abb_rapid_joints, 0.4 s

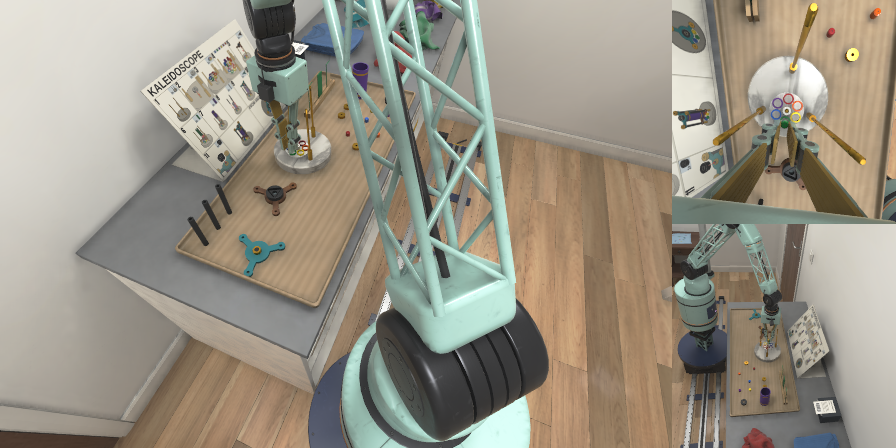R joints 14 36 115 0 29 56, 697 -166 94, 0 0 -100, -94 -34 0, 14. Torso joints 79. Base. Camera 38 166 718, 46 -35 -82, -61 -79 0
MoveAbsJ [14.0,36.4,115.0,0.1,28.6,56.1], vmax, fine, tool0;
g_MoveTo 13.9;
Set_torso [79.5];
Set_base [0.0,0.0,0.0];

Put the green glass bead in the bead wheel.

MoveAbsJ [14.0,36.6,115.2,0.0,28.2,56.2], vmax, fine, tool0;
g_MoveTo 10.1;
Set_base [-0.1,0.0,0.0];
